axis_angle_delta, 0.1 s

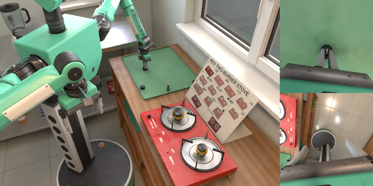R 421 -300 483, -1 0 -100, -30 -95 0, 110. L 126 630 30, 0 0 -100, 83 -56 0, 11. Base. Camera 876 -677 1055, -40 65 -65, 87 49 -6

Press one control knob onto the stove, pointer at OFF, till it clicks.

right position: 0.0 0.0 0.0
left position: 0.0 0.0 0.1; rotation: 0.86 -0.51 -0.03 0.1; gripper: 0.0
